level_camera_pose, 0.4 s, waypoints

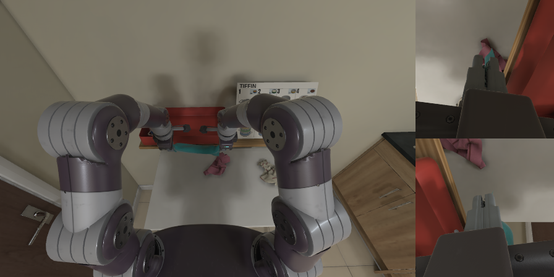R 70 549 437, 0 97 22, 2 22 -97, 3. L -167 547 436, -1 98 21, -4 -21 98, 7. Base. Head 0 48. Camera 1013, 0 74 67, 100 0 0
R517637359500597522502522403003 L458637359499598521496479598007 B500500500 E500500

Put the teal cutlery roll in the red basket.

R519633376500596526503526404001 L459633376499597525497475597005
